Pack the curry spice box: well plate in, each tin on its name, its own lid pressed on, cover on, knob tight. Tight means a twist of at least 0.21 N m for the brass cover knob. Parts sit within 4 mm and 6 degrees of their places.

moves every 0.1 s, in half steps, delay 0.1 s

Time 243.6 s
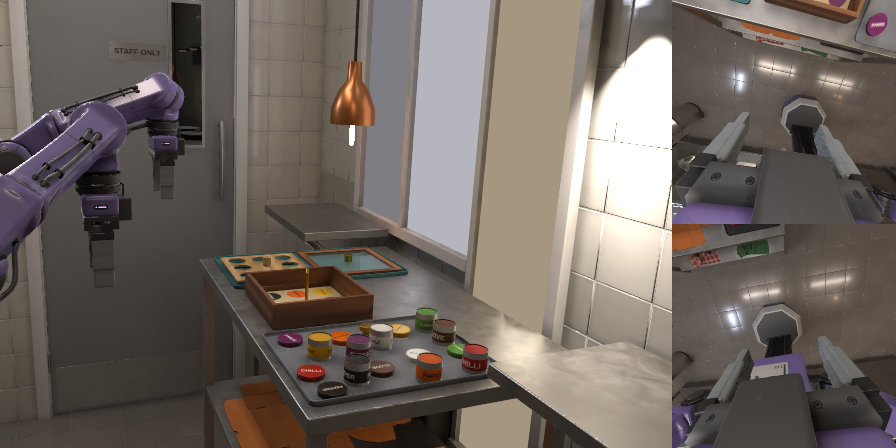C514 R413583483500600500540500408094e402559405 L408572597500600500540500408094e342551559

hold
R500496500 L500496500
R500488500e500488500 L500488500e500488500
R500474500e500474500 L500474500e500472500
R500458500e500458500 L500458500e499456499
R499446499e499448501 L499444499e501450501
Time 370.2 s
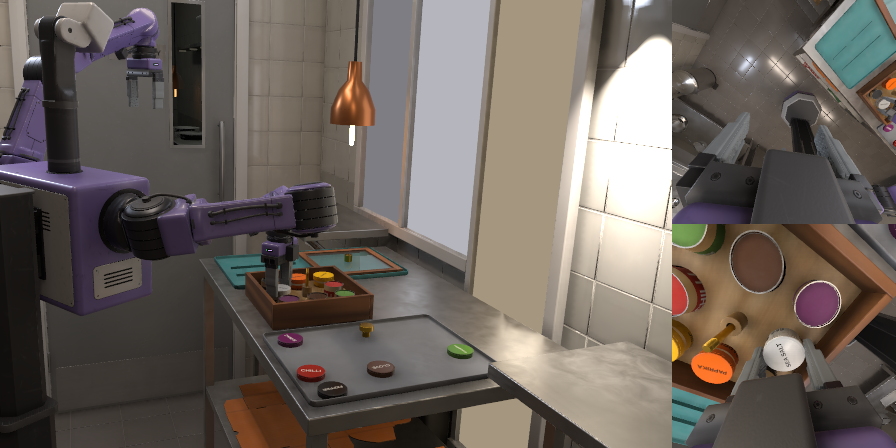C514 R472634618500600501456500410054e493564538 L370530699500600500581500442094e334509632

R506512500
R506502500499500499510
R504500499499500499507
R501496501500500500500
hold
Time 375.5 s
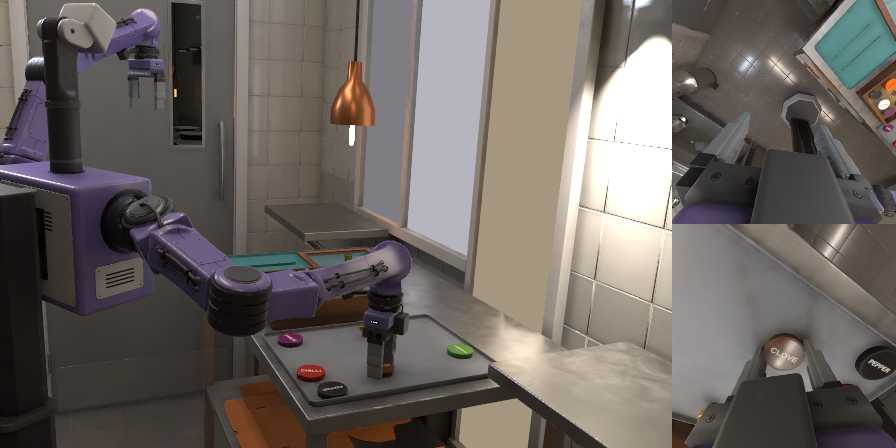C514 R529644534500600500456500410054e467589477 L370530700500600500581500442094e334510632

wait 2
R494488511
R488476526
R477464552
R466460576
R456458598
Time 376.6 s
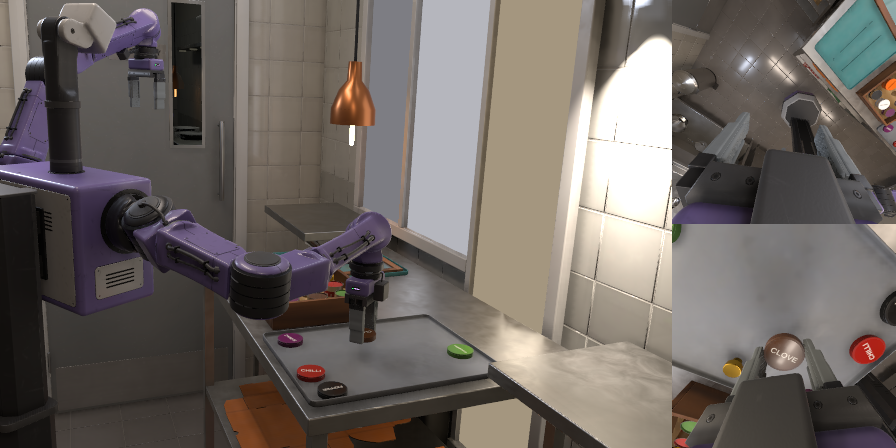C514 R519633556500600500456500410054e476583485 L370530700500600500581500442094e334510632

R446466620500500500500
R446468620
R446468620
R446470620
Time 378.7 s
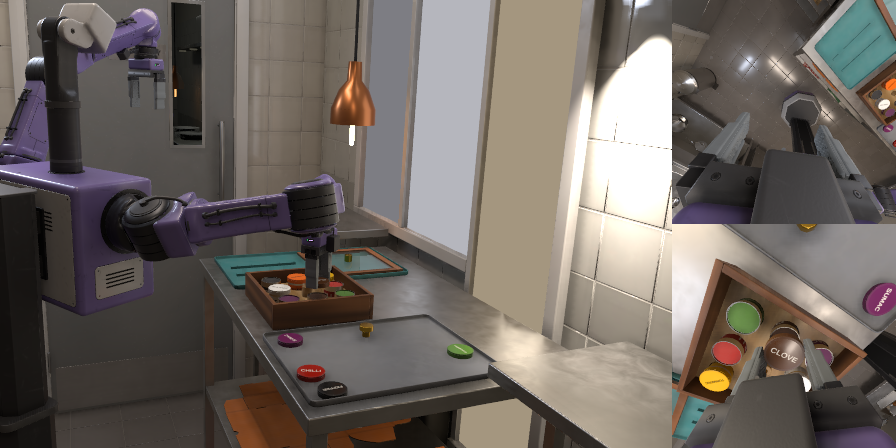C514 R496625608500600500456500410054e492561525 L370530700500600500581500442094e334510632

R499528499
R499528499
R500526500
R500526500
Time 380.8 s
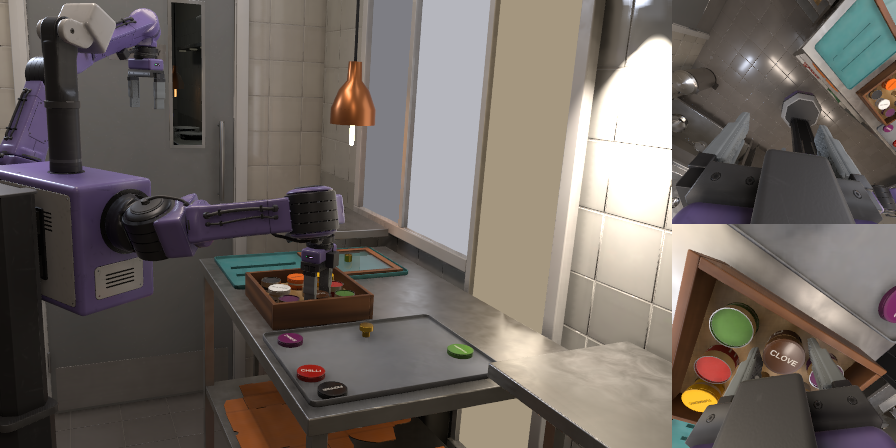C514 R496634608500600500456500410066e493564526 L370530700500600500581500442094e334510632

R500476500
hold
hold
hold
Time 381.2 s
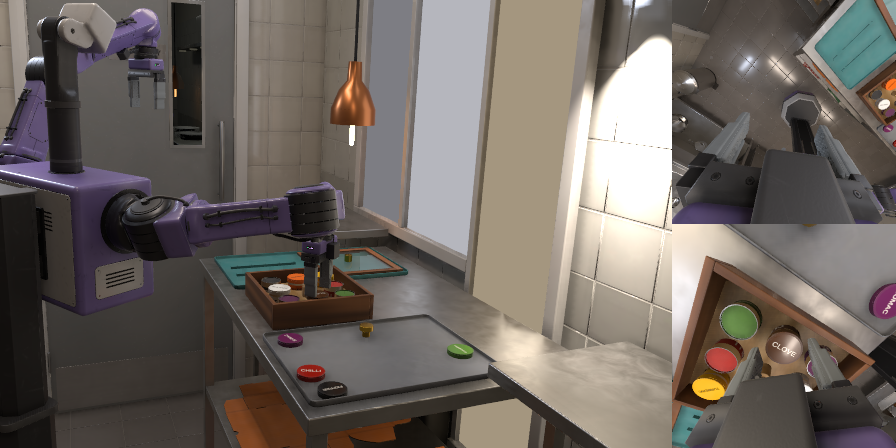C514 R496629608500600500456500410066e493563525 L370530700500600500581500442094e334510632

R500500500500500500466
hold
hold
hold
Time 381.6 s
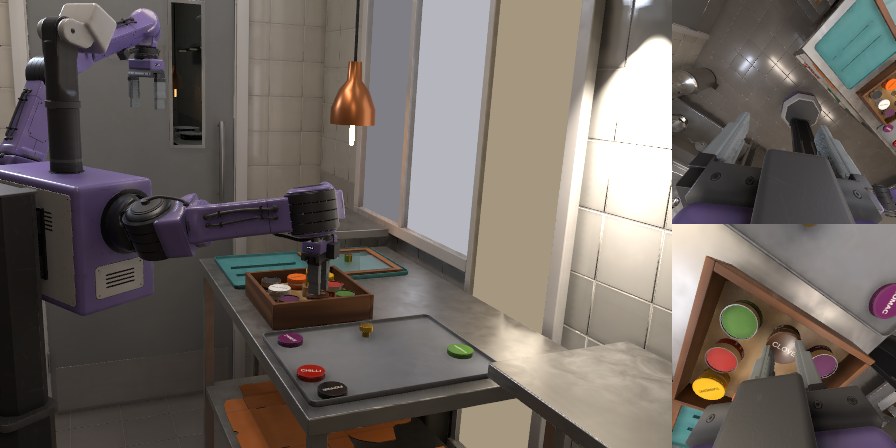C514 R496629608500600500456500410032e493563525 L370530700500600500581500442094e334510632

R500504500
R500510500
R500520500
R500530500
R500528500
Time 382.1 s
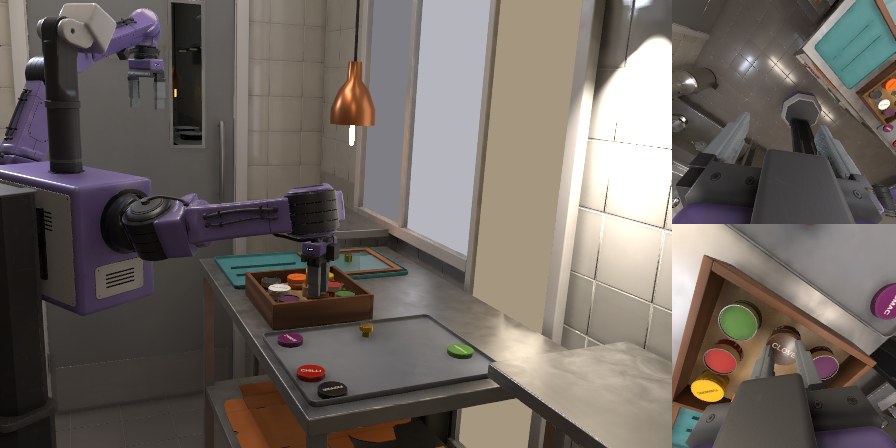C514 R496631608500600500456500410032e493563526 L370530700500600500581500442094e334510632

hold
R500528500
R500526500
hold
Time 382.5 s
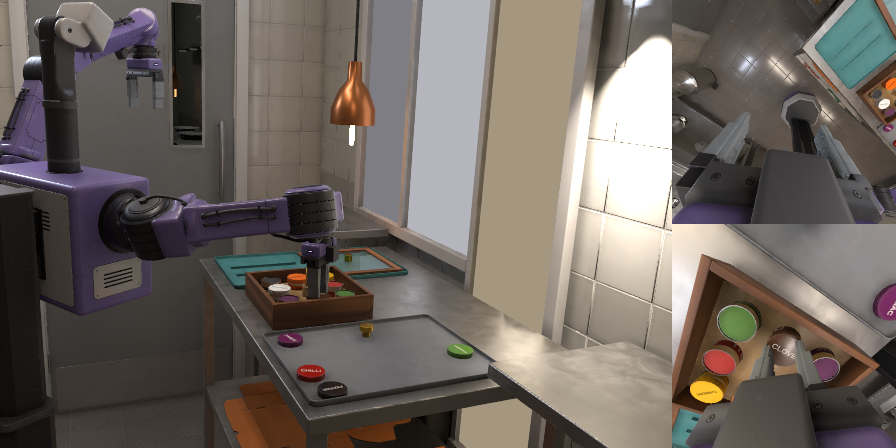C514 R496631608501600500456501410032e493563526 L370530699500600500581500442094e334509632

hold
R501500489
R502476472499502501500
R505464439499508501500
R510460409500516500500
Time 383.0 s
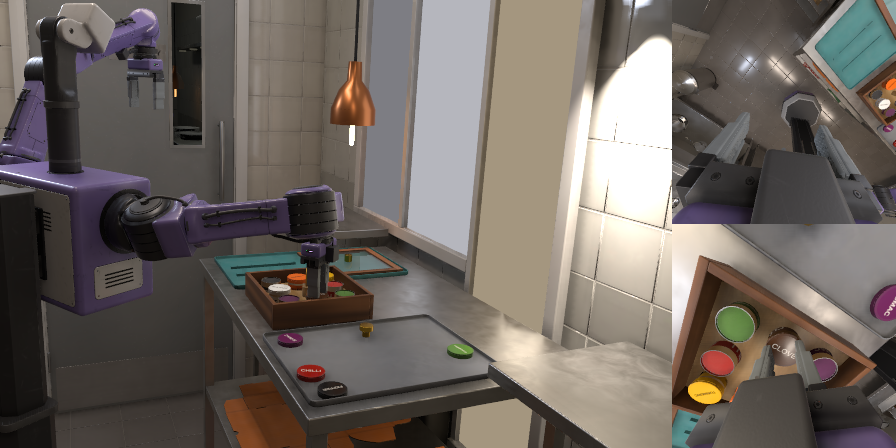C514 R496630606500600499456500410032e492563521 L370530700500600500581500442094e334510632

R509472380500524500500
R508484367500530500534
R510494363499532501500
R513502363499532501500
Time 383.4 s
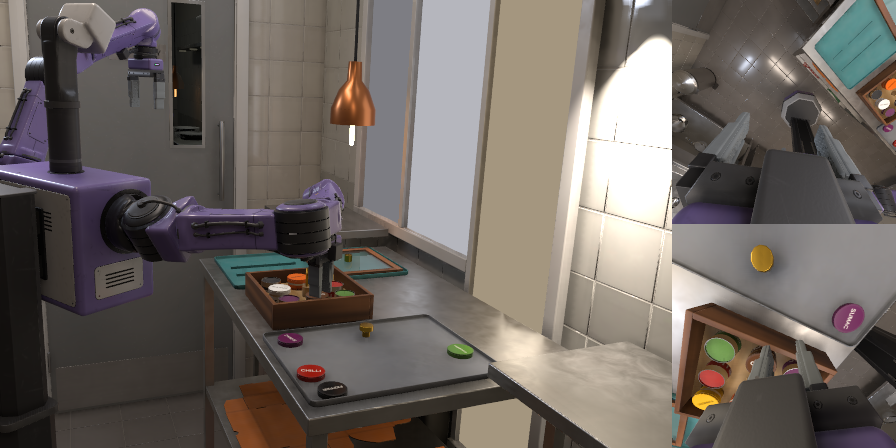C514 R498625589500600500446500416049e489568506 L370530699500600500581500442094e334510632

R514504362499532501500
R513506361499532501500
R518506361497532500500
R524508361497532500500
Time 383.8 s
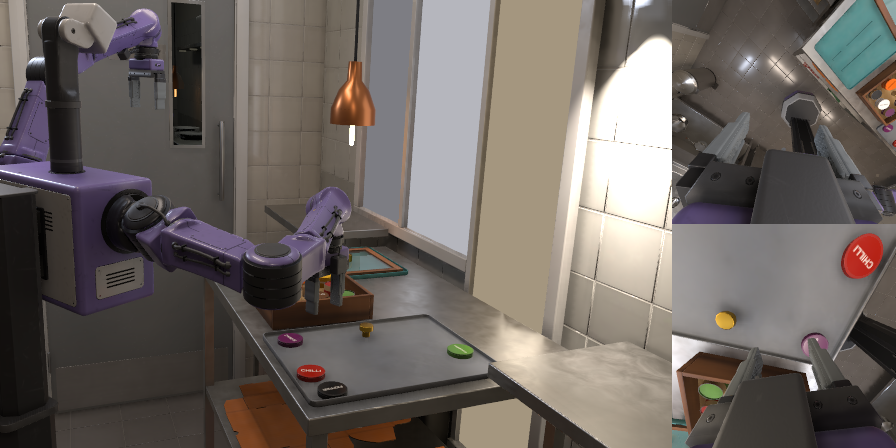C514 R501625563500600501429500429066e473587482 L370530700500600500581500442094e334510633

R527510361497532500500
R521510361497532500500
R513510361496534501500
R504510360497532500500
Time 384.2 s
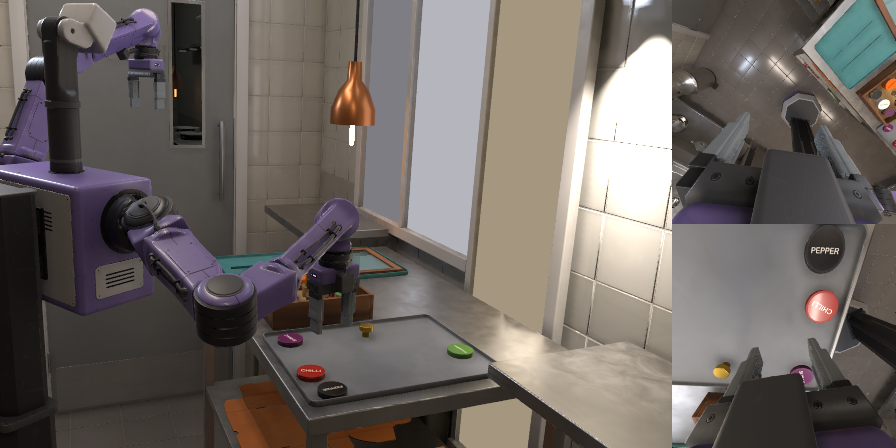C514 R505627539500600501417500444066e456593471 L370530700500600500581500442094e334510632

R498510365497532500500
R495512376497528500500
R496514405497520500500
R500518433
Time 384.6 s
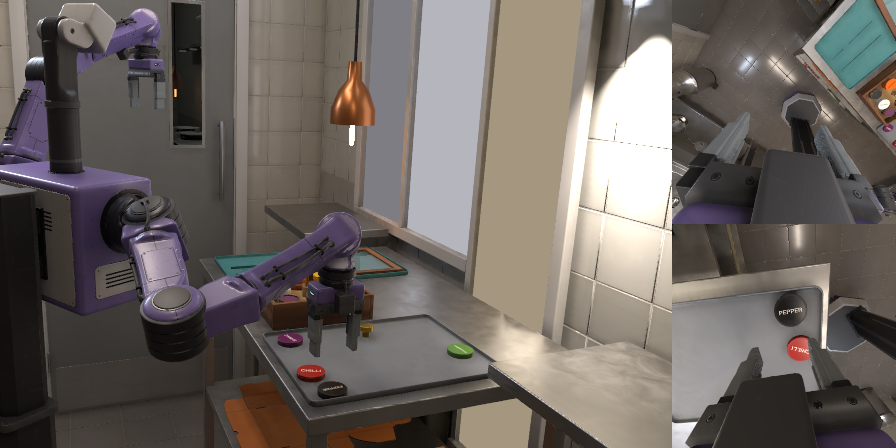C514 R505629517500600500409500460066e441594465 L370530700500600500581500442094e334510632

R504518465499504501500
R502514485
R500510497
hold
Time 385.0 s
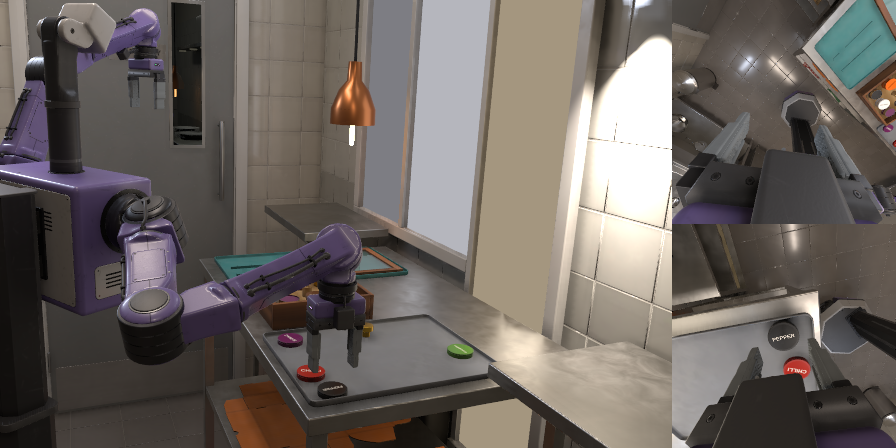C514 R505632511499600500407499462066e438595464 L370530700500600500581500442094e334510632

hold
hold
R500516500
R501532499501500499500
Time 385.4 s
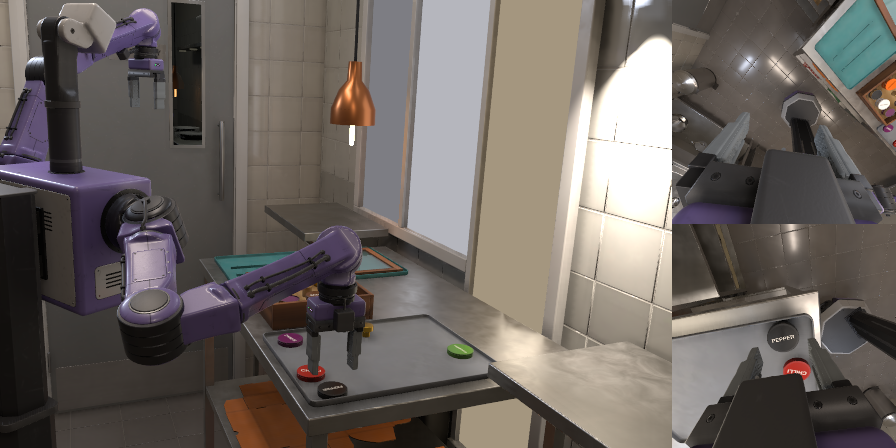C514 R505632511499600499407499462066e438595464 L370530700500600500581500442094e334510632

R501548499
R500554500
R500548500500500497500
R500536500
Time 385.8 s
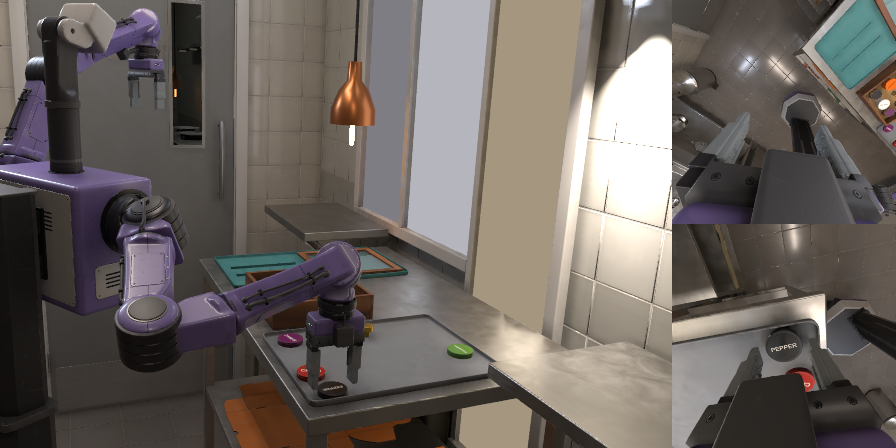C514 R505640511499600500407499462066e437598464 L370530700500600500581500442094e334510632

hold
R499508499
hold
R500500500500500500479
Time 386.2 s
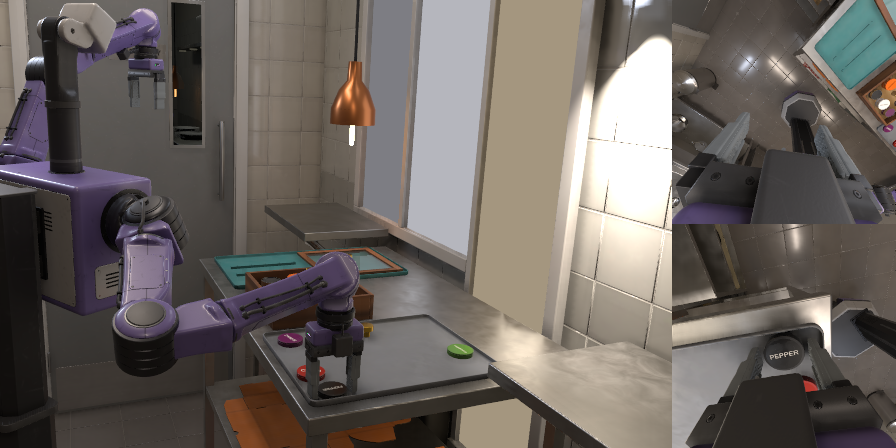C514 R505644510501600500407501462066e435600465 L370530700500600500581500442094e334510632

hold
hold
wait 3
R498484504
R498466513
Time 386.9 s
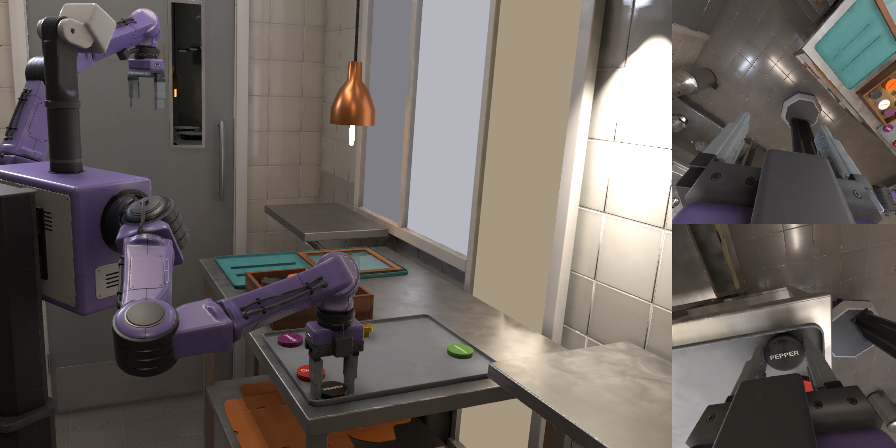C514 R505644511501600500407501462054e435600465 L370530700500600500581500442094e334510632

R499446535
R502436560
R507438590
R509448610
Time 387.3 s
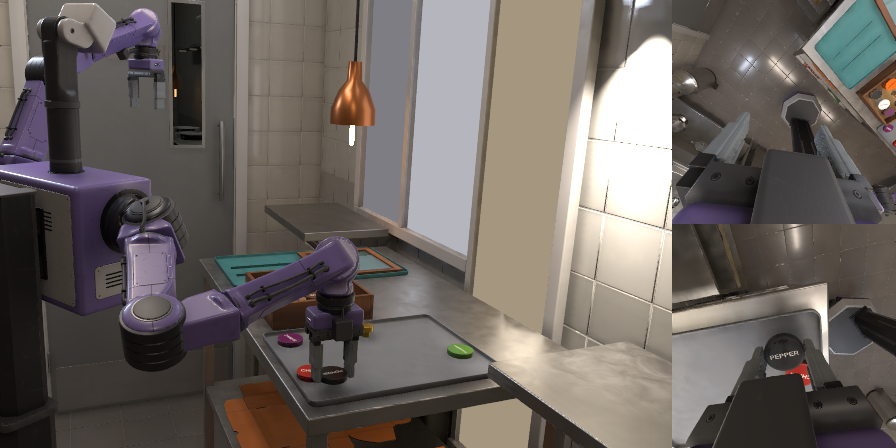C514 R505635517501600500407501462054e443596466 L370530700500600500581500442094e334510632

R507460622
R501470628
R491476628
R482480631
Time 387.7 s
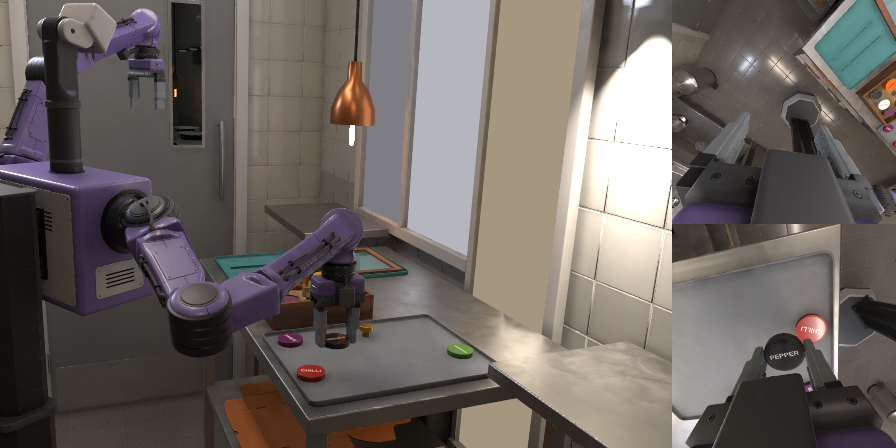C514 R506628535500600499407500462054e456593471 L370530700500600500581500442094e334510632

R472484629
R467488628
R458490625
R450490622
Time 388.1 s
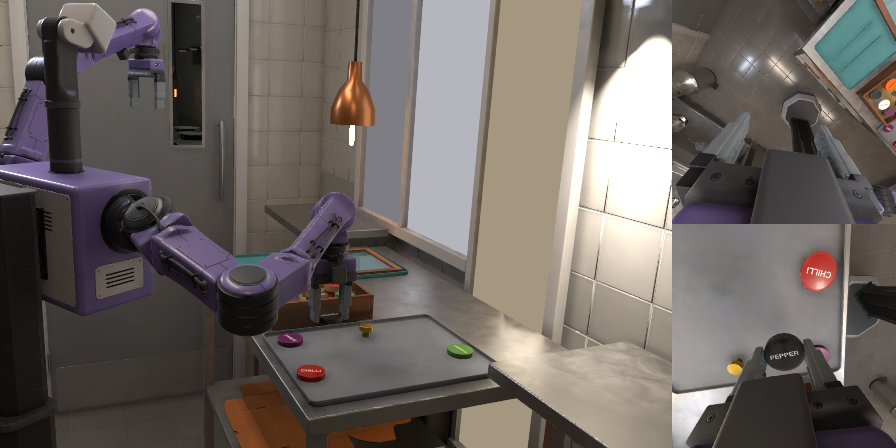C514 R501625560501600499407500462054e476586485 L370530700500600500581500442094e334510632

R439490618
R432490613
R424490610
R420490606503500503500
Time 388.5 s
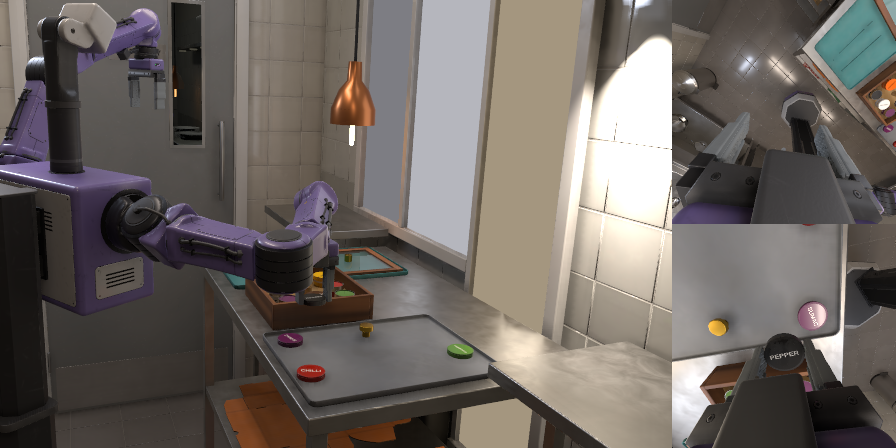C514 R491623580501600499407501462054e486571499 L370530700500600500581500442094e334510632

R424490607
R431490612
R442492618
R450492624
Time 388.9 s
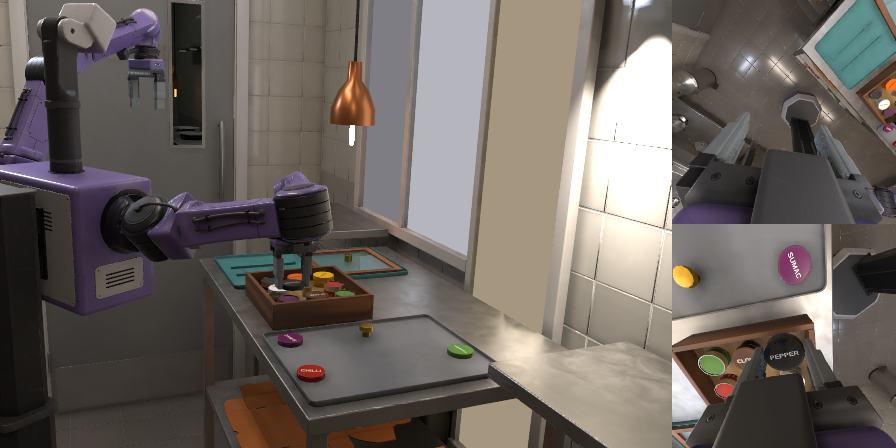C514 R480622596501600499407500462054e490559514 L370530700500600500581500442094e334510632

R455494628
R458494628
R461496622
R465500611
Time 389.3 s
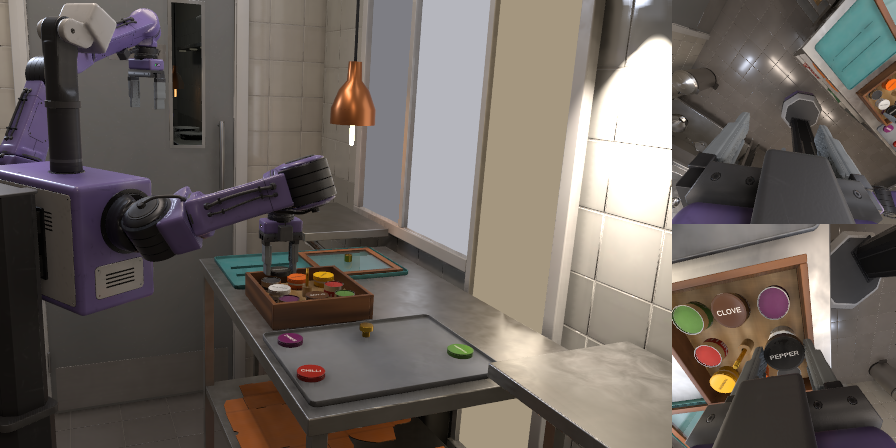C514 R472621617500600499407500462054e490551537 L370530700500600500581500442094e334510632

R475508586
R482514558
R492516531
R498514513
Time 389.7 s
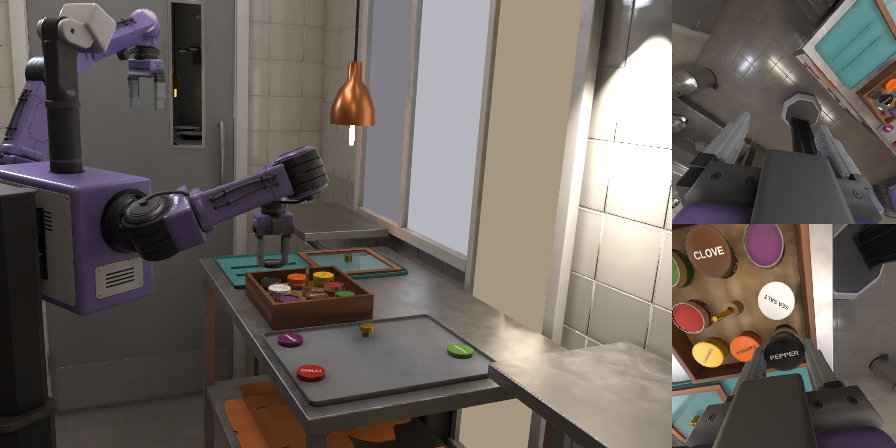C514 R466622633500600499407500462054e486550554 L370530700500600500581500442094e334510632

R501510501
R501506499
R500504500
hold
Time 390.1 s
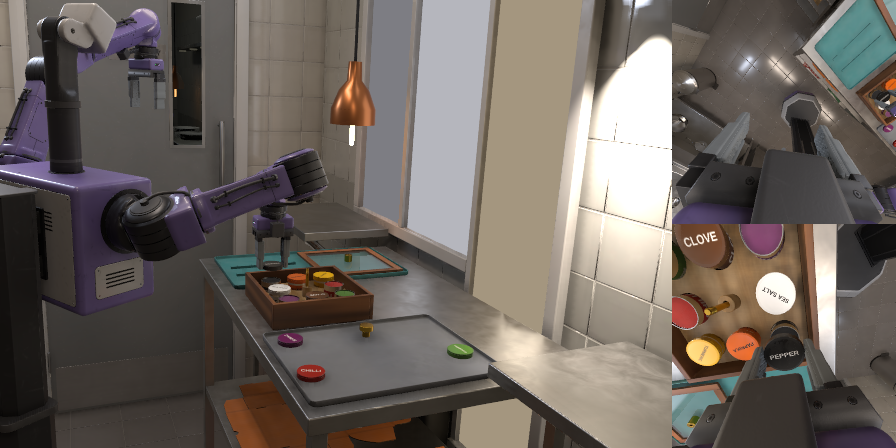C514 R466624635500600500407500462054e486551555 L370530700500600500581500442094e334510632

hold
hold
hold
R499504499
R499512499
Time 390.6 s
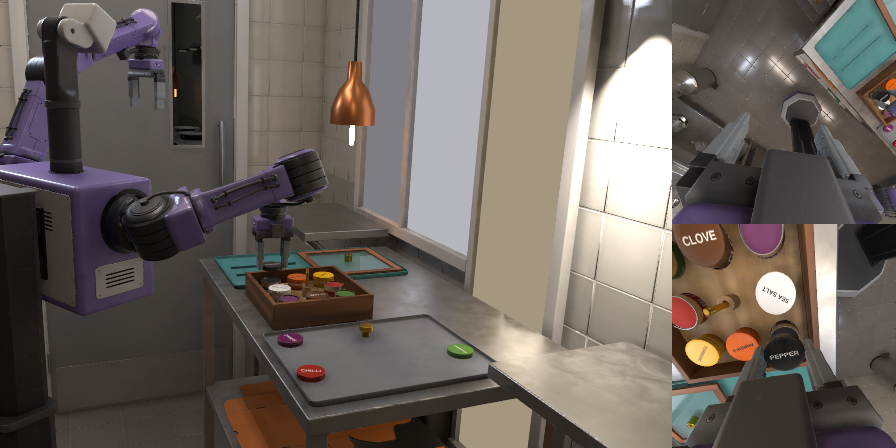C514 R466624635500600500407500462054e486551555 L370530700500600500581500442094e334510632

R499524499
R499532499
R499534499
R500530500
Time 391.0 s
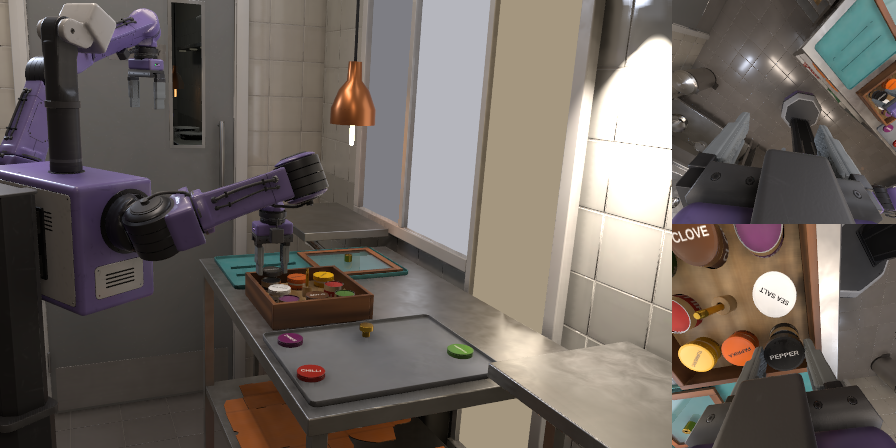C514 R466628635500600500407500462054e486553556 L370530700500600500581500442094e334510632

R500528500
R500526500
R500526500
R500524500
